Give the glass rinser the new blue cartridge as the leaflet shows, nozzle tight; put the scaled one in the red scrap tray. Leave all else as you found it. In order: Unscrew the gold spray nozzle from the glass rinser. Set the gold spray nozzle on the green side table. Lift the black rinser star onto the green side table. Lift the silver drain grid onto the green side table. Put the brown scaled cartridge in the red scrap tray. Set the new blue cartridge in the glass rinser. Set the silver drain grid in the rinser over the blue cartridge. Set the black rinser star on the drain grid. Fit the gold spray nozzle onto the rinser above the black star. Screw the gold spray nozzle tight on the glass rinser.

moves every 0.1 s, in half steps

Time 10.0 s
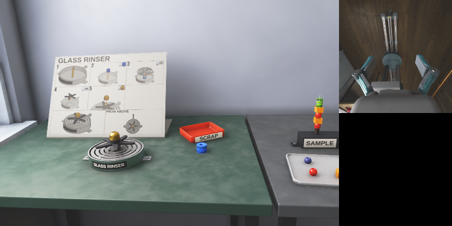C517 R636533300500600500599500488096e630487278

hold
B502500502
B506500506
B512500512
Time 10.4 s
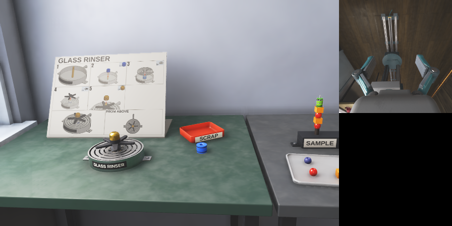C517 R634533302500600500599500489096e629487279

B518500518
B524500524
B530499530
B536498535
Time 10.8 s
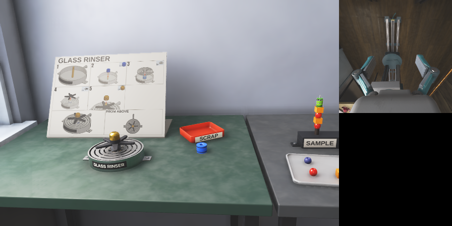C517 R622533315500600500600500496096e620487291

B542497540
B547495545
B552493550
B556491553
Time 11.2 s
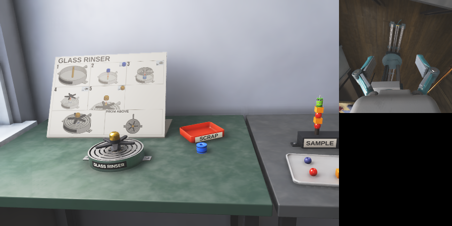C517 R600533339500600500599500510096e602487313

B560488557
B564484560
B567480562
B568477564
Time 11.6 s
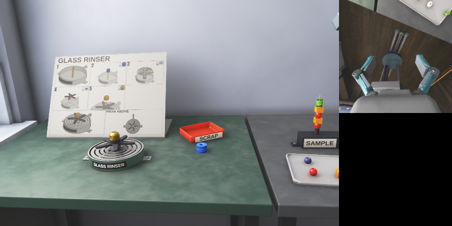C517 R572533365500600500596500528096e578487339

B568473565
B568469566
B567466567
B564463566
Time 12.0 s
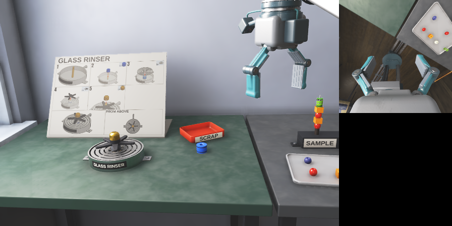C517 R541533388500600500589500546096e552487364

B561460565
B557459563
B553458562
B549458559
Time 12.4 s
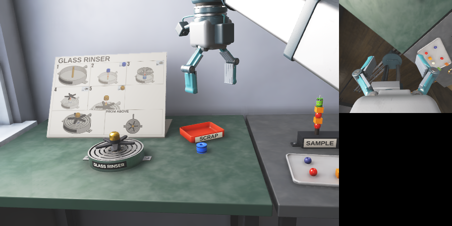C517 R515533404500600500579500562096e528487382

B544458556
B538460552
B533462548
B528465543
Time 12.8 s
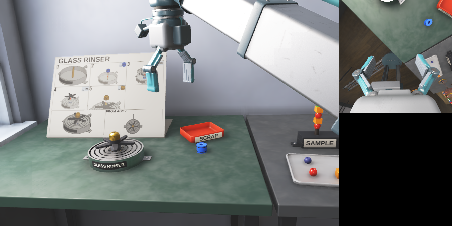C517 R495533411500600500569500573096e511487393

B524469538
B520473533
B516477528
B512481523
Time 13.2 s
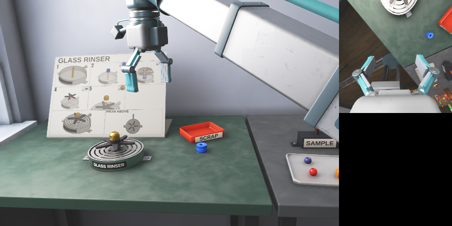C517 R484533414500600500562500579096e500487397

B508486516
B505492510
hold
hold
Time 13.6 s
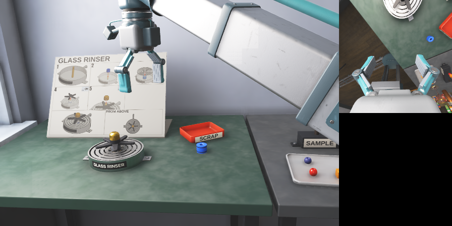C517 R481533414500600500560500580096e497487398

hold
hold
hold
R490506512500516500500
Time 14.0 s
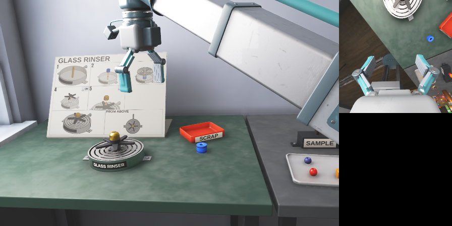C517 R481533414500600500560500580096e497487398

R476512527500532500500
R457522550500546500500
R442530566500550500500
R432540578500550500500
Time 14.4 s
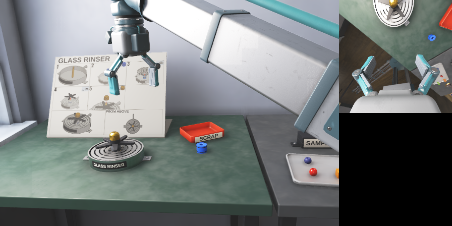C517 R474537423500600500578500562096e492489405

R425550586500550500500
R424558588500550500500
R427566585500550500500
R435574574502550501500
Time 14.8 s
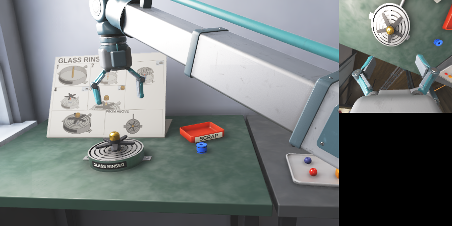C517 R462547437501600499593500537096e479497419

R447578560502550501500
R463572542502550501500
R476558527500546500500
R487536513500532500500
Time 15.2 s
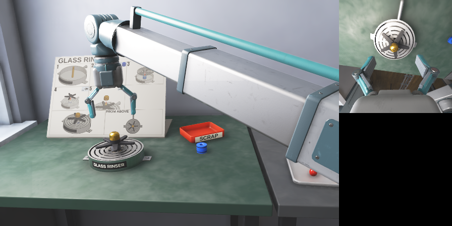C517 R455559445500600500600500509096e472507427

hold
R499506502
hold
hold
R498520499500516500460
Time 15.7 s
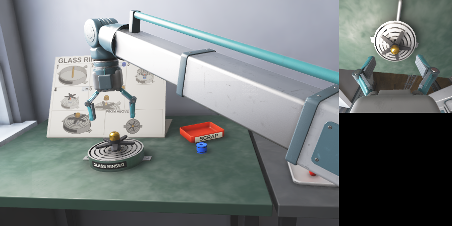C517 R455560445500600500600500505096e472509428

R497542497500534500460
R497558497500546500460
R498558499500546500460
R500540500500534500462
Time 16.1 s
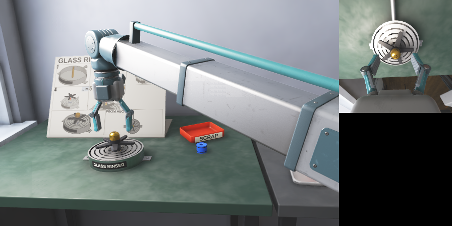C517 R455568445500600500598500483071e472516427

hold
hold
R500500500500500500460
R500500500500500500460
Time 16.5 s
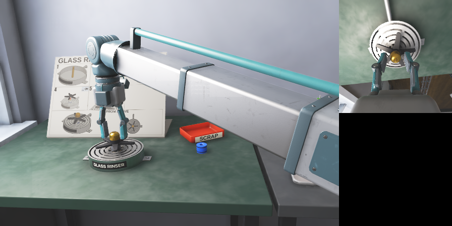C517 R455570445500600500597500475041e472518427

R500500500500500500460
hold
hold
hold
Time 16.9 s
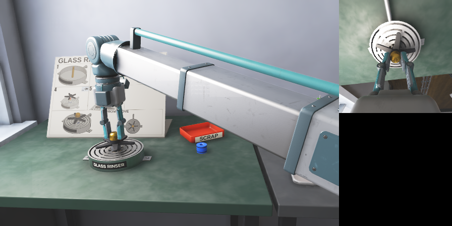C517 R455570445500600500597500475027e472518427

hold
hold
R500500500502456501500
R500500500502412501500
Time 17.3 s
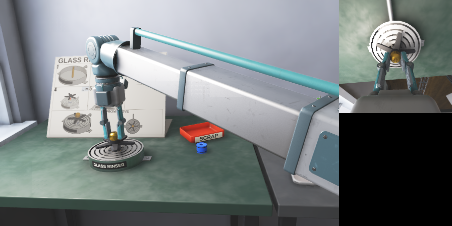C517 R455570445500600500599500486026e472518427

R500500500500378500500
R500500500500368500500
R500500500500366500500
R500498500500366500500
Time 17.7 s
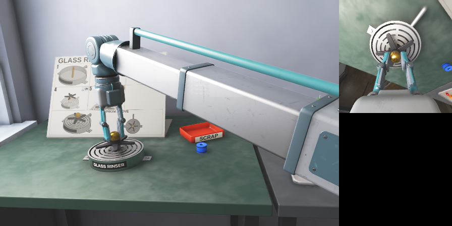C517 R454570445500600500581500559026e471518427

R500498500500366500500
R500498500500366500500
R500498500500364500500
R502498501500364500500
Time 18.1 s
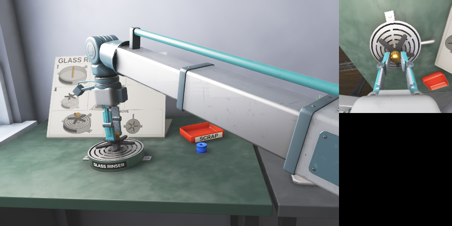C517 R454570445500600500515500599026e471518427

R502498501500364500500
R502498501500366500500
R502498501500366500500
R502498501500366500500
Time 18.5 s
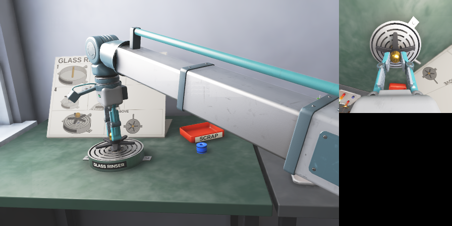C517 R454570444500600500441500580026e472518427

R500498503500366500500
R500498503500366500500
R500498503500366500500
R500500503500366500500
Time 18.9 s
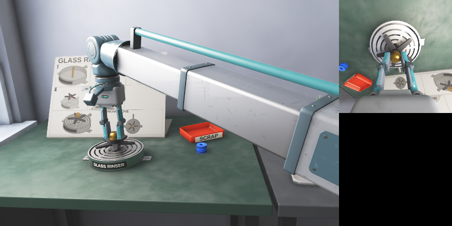C517 R455570444500600500401500515026e472518427

R500500503500366500500
R500500503500372500500
R499500504500408500500
hold
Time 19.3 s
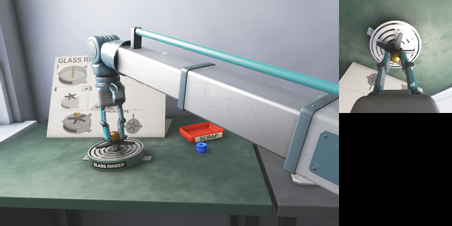C517 R455570444500600500413500451026e472518427

hold
hold
hold
R497500503500500500513
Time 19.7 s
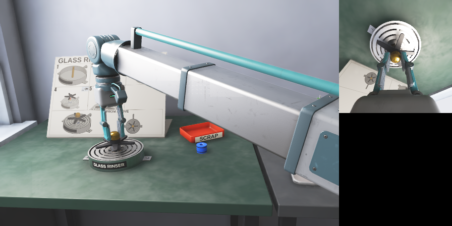C517 R455570444500600500415500447026e472518427

hold
hold
R500500500
R501500498500508500500
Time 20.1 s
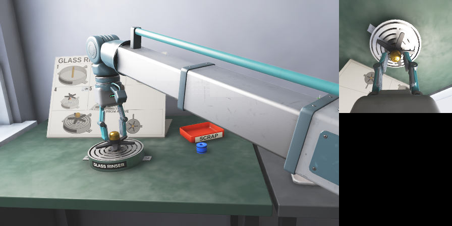C517 R455570445500600500415500447040e472518427

R500500500500546500500
R500500500500592500500
R500500500500626500500
R500500500500638500500
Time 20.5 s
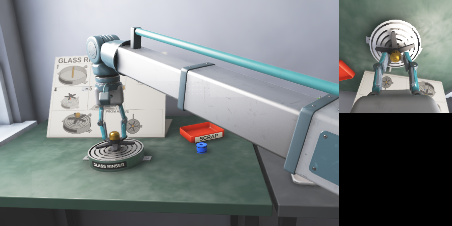C517 R455570445499600500400499496040e472518427

R500500500500642500500
R500500500498642499500
R500500500498642499500
R500500500500642500500
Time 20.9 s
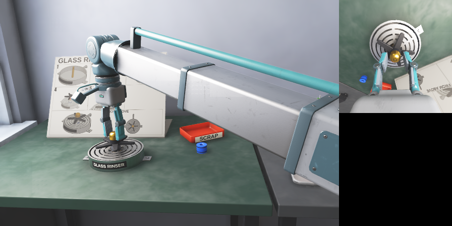C517 R455570445500600500430500571040e472518427

R500500500500642500500
R500500500500642500500
R500500500500642500500
R500500500500644500500
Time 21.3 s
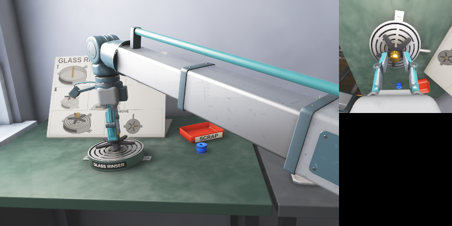C517 R455570445500600500506500600040e472518427

R500500500500644500500
R500500500500642500500
R500500500500642500500
R500500500500642500500
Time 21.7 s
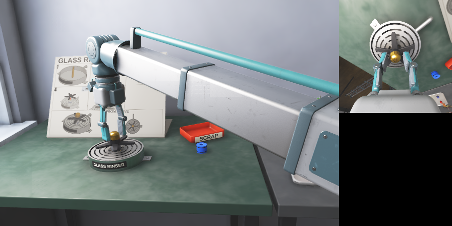C517 R455570445500600500578500562040e472518427

R500500500500642500500
R500500500500642500500
R500500500500642500500
R500500500500644500500
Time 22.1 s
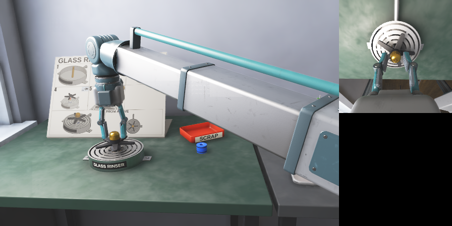C517 R455570445500600500599500484040e472518427

R500500500500644500500
R500500500500642500500
R500500500500642500500
R500500500500642500500
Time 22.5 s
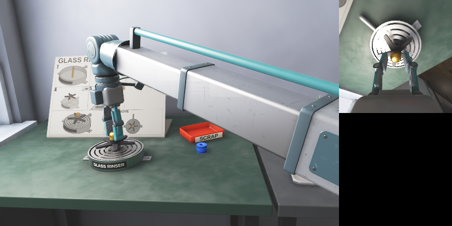C517 R455570445500600500554500416040e471518427

R500500500500642500500
R500500500500642500500
R498500499502642501500
R498500499502636501500
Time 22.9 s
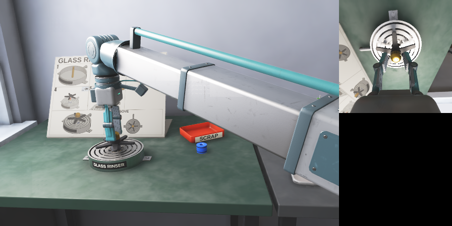C517 R454570445500600500474500403040e472518427

R500500500500596500500
R500500500500552500500
hold
R500500500500504500460
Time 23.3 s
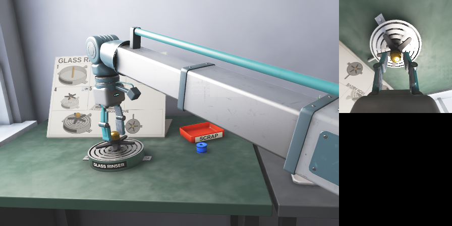C517 R454570445500600500445500417040e472518427

hold
hold
hold
hold
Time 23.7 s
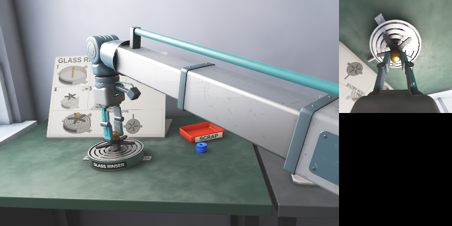C517 R454570445500600500445500417026e472518427

hold
R500500500500492500500
R500500500500454500500
R500500500500410500500
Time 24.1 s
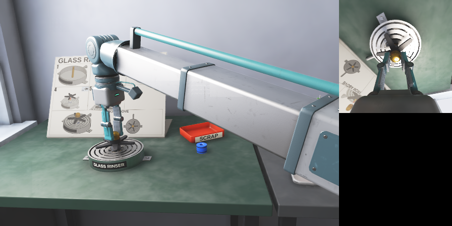C517 R454570445500600500457500410026e472518427

R500500500500376500500
R500500500500362500500
R502500501500358500500
R502498501500358500500
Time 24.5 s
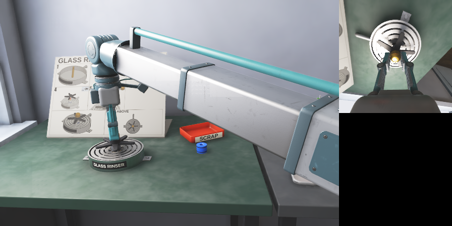C517 R454570444500600500534500406026e472518427

R502498501500358500500
R502498501500358500500
R502498501500356500500
R500498503500356500500
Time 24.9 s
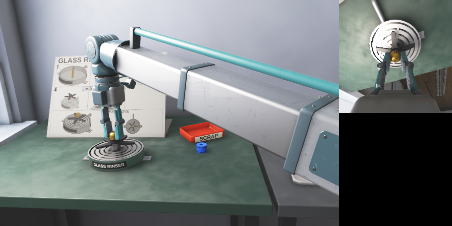C517 R454570444500600500593500462026e472518427

R500498503500358500500
R500498503500358500500
R500498503500358500500
R500498503500358500500
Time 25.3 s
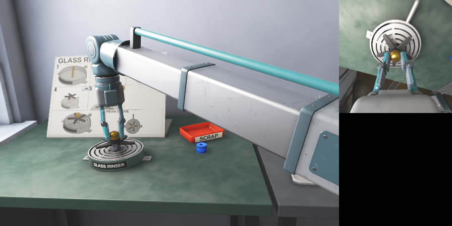C517 R455570444500600500590500543026e472518427

R499498502500358500500
R499498502500358500500
R497498503500356500500
R499498502500356500500
